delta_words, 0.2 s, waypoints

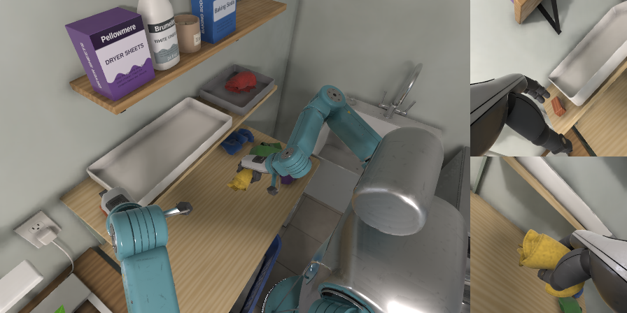R 61 689 510, -12 99 9, -76 -15 63, 3, tips 18 42 122, 24 60 124, 4 60 125. L -222 520 273, -15 98 15, 70 21 -68, 83, tips 15 2 125, 21 -96 125, 4 -96 126. Base. Camera 1787, 2 75 66, 100 -3 0

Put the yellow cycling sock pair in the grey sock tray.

R right 11 up 25 away 26 tipaway 1 ccw 2 tipleft 1 close 3t501527486i496480492m500489495 L left 7 down 1 away 5 tipaway 0 open 1t500500500i500500500m500500500 B500500500
